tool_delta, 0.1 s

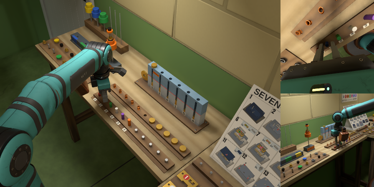R -162 856 862, 0 100 0, 26 0 -97, 24. Camera 885, -1 70 72, 100 1 0

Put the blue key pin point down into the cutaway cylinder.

R500500505
